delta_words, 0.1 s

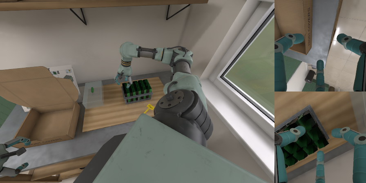R -94 491 521, -17 98 -5, -70 -9 71, 63, tips 0 -42 146, 29 17 145, -37 21 146. L -472 470 76, -16 95 28, 72 31 -63, 75, tips 0 46 147, 39 -23 147, -39 -23 147. Base. Head -57 48. Camera 687, 0 74 67, 100 0 0

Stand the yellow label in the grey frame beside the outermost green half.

R right 8 up 6 near 4 tipaway 1 tipright 3 open 10t500497500i509506501m497502500 L right 0 open 1t500500500i500500500m500500500 B500500500 E500500
